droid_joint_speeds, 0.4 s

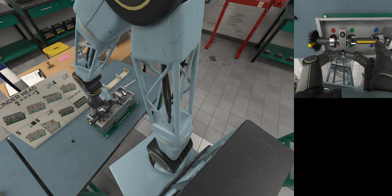R joints -11 6 6 137 -1 37 93, 452 119 149, 0 1 -100, 24 -97 -1, 5, tips 0 -16 158, 30 100 174, 0 13 160, -30 100 174. Torso joints 477. Base. Camera -1 158 780, 48 -37 -79, -61 -79 0

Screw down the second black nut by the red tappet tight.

[-0.15, 0.01, -0.15, -0.01, 0.03, 0.00, 1.53, 1.00, 0.000, 0.000, 0.000, 0.000, 0.000, 0.000, 0.000, 0.000, 0.000, 0.000, 0.000, 0.000, 0.000, 0.000, 0.000, 0.000]
